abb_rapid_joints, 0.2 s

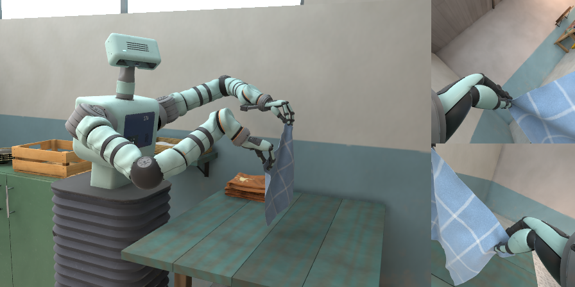R joints 67 30 -37 99 60 -95 99, 595 -11 1055, 20 40 -90, 98 -7 18, 0, tips 12 35 106, 18 43 106, 4 40 107. L joints 108 78 -92 113 46 -42 93, 608 174 1173, 57 -19 -80, -77 24 -60, 0, tips 12 -36 105, 20 -41 105, 3 -40 107. Torso joints 249. Base. Camera 935 -1215 1324, -39 90 -16, 91 40 3
T_ROB_R: MoveAbsJ [66.8,29.7,-36.9,99.3,59.9,-94.8,99.5], vmax, fine, tool0;
T_ROB_R: g_MoveTo 0.0;
T_ROB_R: Set_thumb [12.5,34.7,105.6];
T_ROB_R: Set_index [18.2,43.1,105.6];
T_ROB_R: Set_middle [3.8,39.9,106.5];
T_ROB_L: MoveAbsJ [108.3,78.1,-91.8,112.6,45.7,-41.7,92.8], vmax, fine, tool0;
T_ROB_L: g_MoveTo 0.0;
T_ROB_L: Set_thumb [12.2,-35.8,105.5];
T_ROB_L: Set_index [19.8,-41.4,105.3];
T_ROB_L: Set_middle [2.6,-39.9,106.7];
Set_torso [248.7];
Set_base [0.0,0.0,0.0];

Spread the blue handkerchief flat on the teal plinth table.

T_ROB_R: MoveAbsJ [70.8,29.8,-37.8,93.4,62.4,-95.2,93.2], vmax, fine, tool0;
T_ROB_R: Set_thumb [13.5,47.8,101.2];
T_ROB_R: Set_index [16.9,34.0,101.8];
T_ROB_R: Set_middle [3.6,35.1,104.1];
T_ROB_L: MoveAbsJ [107.2,74.7,-92.1,109.7,47.0,-47.3,96.3], vmax, fine, tool0;
T_ROB_L: Set_thumb [13.7,-49.5,100.8];
T_ROB_L: Set_index [17.3,-33.0,102.6];
T_ROB_L: Set_middle [3.7,-35.6,103.9];
